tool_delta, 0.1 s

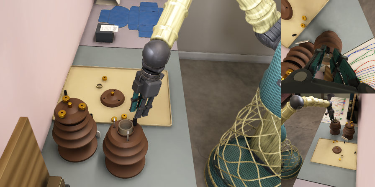R 28 691 645, -18 98 -12, 53 0 -85, 24. Base. Camera 1765, 3 69 73, 100 -5 0

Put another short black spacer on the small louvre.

R490475480504500516500 B500500500
